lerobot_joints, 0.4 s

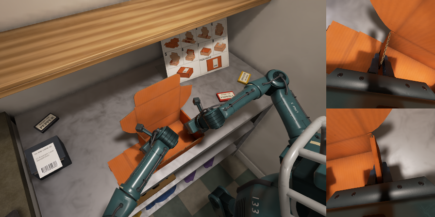R joints 105 32 -100 117 69 -84 93, 475 -100 27, 51 -7 -86, -12 -99 1, 12. L joints 93 33 -87 107 67 -90 80, 514 111 25, 45 7 -89, 12 -99 -1, 12. Torso joints 258. Base. Camera 218 325 751, 44 -44 -79, -67 -74 4
{"right_j1.pos": 104.8, "right_j2.pos": 32.4, "right_j3.pos": -99.8, "right_j4.pos": 117.2, "right_j5.pos": 69.3, "right_j6.pos": -84.4, "right_j7.pos": 93.0, "right_grip.pos": 11, "left_j1.pos": 93.3, "left_j2.pos": 32.8, "left_j3.pos": -87.1, "left_j4.pos": 106.9, "left_j5.pos": 67.4, "left_j6.pos": -90.0, "left_j7.pos": 80.4, "left_grip.pos": 11, "t1.pos": 258.0, "forward.pos": 0.0, "left.pos": 0.0, "turn_left.pos": 0.0}

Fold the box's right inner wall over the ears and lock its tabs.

{"right_j1.pos": 105.4, "right_j2.pos": 32.1, "right_j3.pos": -100.4, "right_j4.pos": 117.8, "right_j5.pos": 68.2, "right_j6.pos": -84.6, "right_j7.pos": 94.5, "right_grip.pos": 11, "left_j1.pos": 93.0, "left_j2.pos": 32.4, "left_j3.pos": -89.4, "left_j4.pos": 111.9, "left_j5.pos": 59.2, "left_j6.pos": -91.0, "left_j7.pos": 88.8, "left_grip.pos": 11, "t1.pos": 258.9, "forward.pos": 0.0, "left.pos": -0.1, "turn_left.pos": 0.0}
